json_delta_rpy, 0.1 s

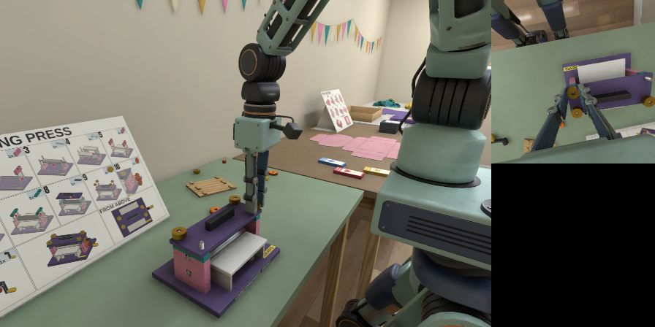R 333 164 928, 0 1 -100, -10 99 1, 25. Base. Camera 43 638 1203, 53 -79 -33, -83 -56 3

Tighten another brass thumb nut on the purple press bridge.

{"arm": {"grip": 0.00}}
